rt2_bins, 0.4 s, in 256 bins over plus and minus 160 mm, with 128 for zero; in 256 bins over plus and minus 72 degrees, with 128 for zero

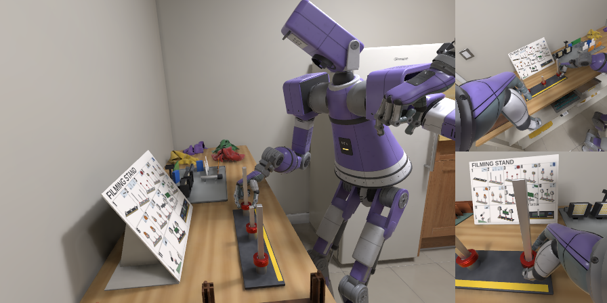R 432 -115 849, 35 47 -81, 81 -59 0, 24, tips 13 19 124, 15 73 125, 6 43 68, -10 40 60. L 259 295 1163, -13 -22 -97, -86 50 0, 29, tips 15 -16 124, 15 -78 125, 7 -43 74, -10 -40 66. Base. Camera 858 626 1283, -43 -87 -25, -89 46 -6

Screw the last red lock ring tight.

0 130 129 129 128 129 196 179 129 126 128 128 129 128 128 128 129 128 128 129 128 128 128 128 128 128 177 128 128 128 128 128 128 128 128 128 128 128 128 128 128 128
